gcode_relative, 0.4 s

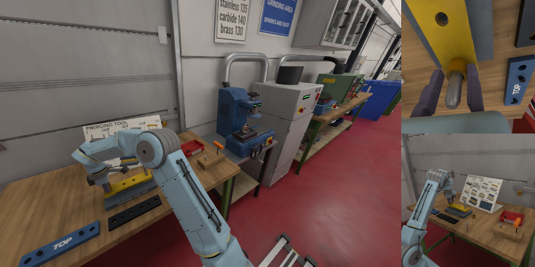R 585 253 84, 1 0 -100, -100 0 -1, 37. Base. Camera 16 134 585, 73 -49 -48, -56 -83 0

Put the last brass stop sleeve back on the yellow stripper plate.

G91 G1 X-1.5 Y-0.2 Z17.8
